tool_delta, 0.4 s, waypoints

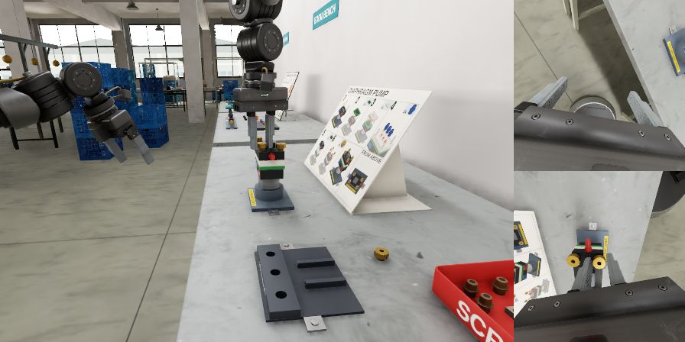R 8 142 670, 0 100 0, -93 0 -36, 26. L -310 186 734, 32 91 27, 81 -11 -58, 110. Base. Camera 298, -1 29 96, 100 2 0

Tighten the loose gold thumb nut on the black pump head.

R500500499500500385500 L500499500 B500500500
